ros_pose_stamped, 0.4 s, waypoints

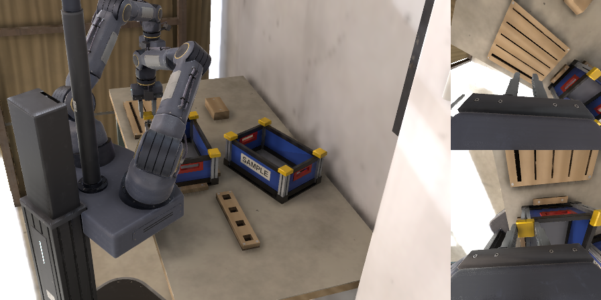R 385 232 137, 0 0 -100, 87 -49 0, 35. L 561 400 223, 0 0 -100, -1 -100 0, 26. Base. Camera -705 -1095 1086, 64 55 -54, 67 -74 4
right_pose: {position: {x: 0.3846, y: 0.2323, z: 0.1372}, orientation: {x: 0.862, y: 0.506, z: -0.001, w: 0.000}}
right_gripper: {position: 0.0354}
left_pose: {position: {x: 0.5607, y: 0.3997, z: 0.2226}, orientation: {x: 1.000, y: -0.005, z: 0.001, w: 0.000}}
left_gripper: {position: 0.0259}
base: {forward: 0.0000, left: 0.0000, turn_left: 0.000}

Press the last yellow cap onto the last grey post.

right_pose: {position: {x: 0.3846, y: 0.2305, z: 0.1374}, orientation: {x: 0.863, y: 0.506, z: -0.001, w: 0.000}}
right_gripper: {position: 0.0256}
left_pose: {position: {x: 0.5607, y: 0.3997, z: 0.2227}, orientation: {x: 1.000, y: -0.005, z: 0.001, w: -0.001}}
